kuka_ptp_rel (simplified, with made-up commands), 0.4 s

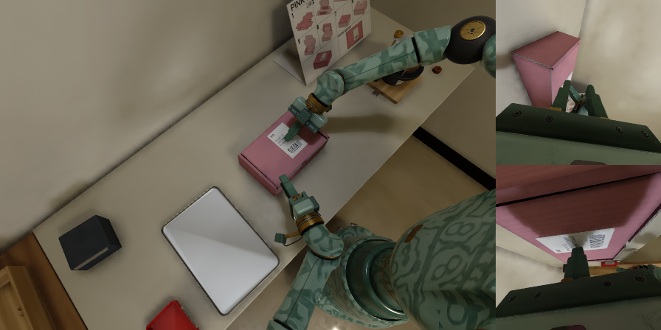R joints 91 17 -127 65 -29 34 79, 567 -25 100, 10 67 -74, -99 0 -14, 0. L joints 43 46 -89 117 -27 -65 31, 465 109 136, 91 -34 -22, 23 0 97, 30. Torso joints 364. Base. Camera 356 333 827, 30 -25 -92, -70 -72 -3

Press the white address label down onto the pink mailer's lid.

R: PTP_REL {A1 0.23, A2 0.16, A3 -0.12, A4 0.63, A5 0.03, A6 -0.41, A7 0.32}
R: GRIP(0.4)
L: PTP_REL {A1 0.00, A2 -0.05, A3 0.00, A4 -0.01, A5 0.04, A6 -0.03, A7 -0.05}
